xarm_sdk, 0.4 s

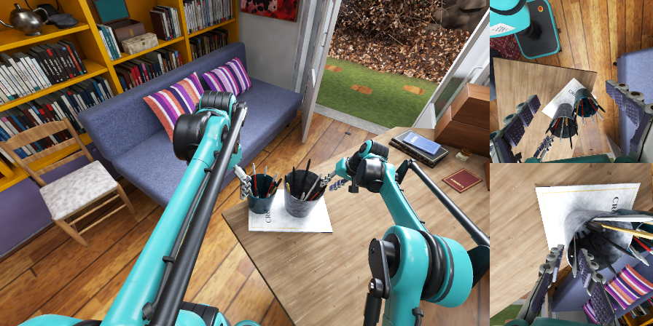R 718 130 972, 6 34 -94, -34 89 30, 30. L 344 343 1187, 0 0 -100, 0 100 0, 116. Camera 51 61 1701, 56 41 -72, 59 -81 0
right.set_servo_cartesian([718.2, 130.3, 971.8, 162.4, 9.4, -162.4])
right.set_gripper_position(217)
left.set_servo_cartesian([344.1, 343.2, 1187.4, -179.9, -0.1, 180.0])
left.set_gripper_position(850)

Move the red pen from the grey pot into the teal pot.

right.set_servo_cartesian([719.2, 136.0, 960.7, 162.6, 9.2, -162.3])
left.set_servo_cartesian([344.1, 343.2, 1187.3, -179.9, 0.0, 180.0])
